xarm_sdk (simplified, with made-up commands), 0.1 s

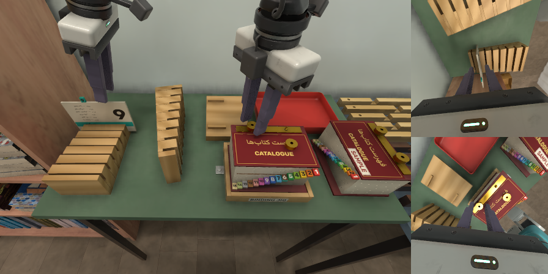R 431 -99 132, 0 0 -100, -87 -50 0, 34. L 511 230 151, 1 26 -97, -100 1 -1, 34. Base. Head 0 50. Camera 147 0 421, 64 0 -77, 0 -100 0
right.set_servo_cartesian([431.2, -98.9, 131.9, -179.9, 0.1, -60.1])
right.set_gripper_position(223)
left.set_servo_cartesian([511.4, 230.1, 151.0, -179.5, 14.9, -90.4])
left.set_gripper_position(223)
base.move(0.0, 0.0, 0.0)
head.move(0.1, 49.9)

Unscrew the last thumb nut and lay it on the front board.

right.set_servo_cartesian([431.3, -98.9, 129.3, -179.9, 0.1, -87.6])
left.set_servo_cartesian([511.4, 230.1, 151.2, -179.5, 14.9, -90.4])
base.move(-0.1, 0.0, 0.0)
